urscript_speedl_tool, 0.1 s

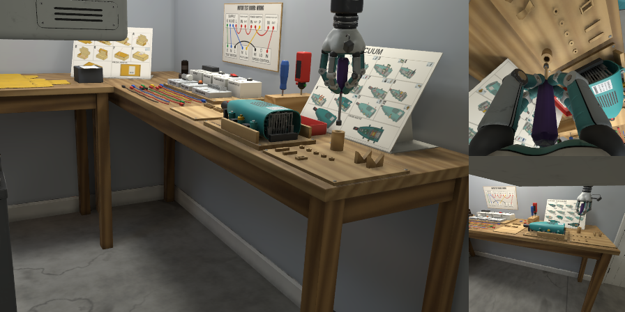R 279 157 1247, 4 99 9, -50 -6 86, 20, tips 0 -19 146, 16 -6 145, 9 13 145, -11 13 145, -18 -5 145. Base. Camera 1179, 1 27 96, 100 -4 0

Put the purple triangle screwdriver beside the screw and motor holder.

speedl(in_tool([0.003, -0.037, 0.030, 0.10, 0.26, 0.01]), a=5)
rq_move(248)
set_thumb([0.000, 0.000, 0.000])
set_index([0.000, 0.000, 0.000])
set_middle([0.000, 0.000, 0.000])
set_ring([0.000, 0.000, 0.000])
set_little([0.000, 0.000, 0.000])
set_base([0.000, 0.000, 0.00])
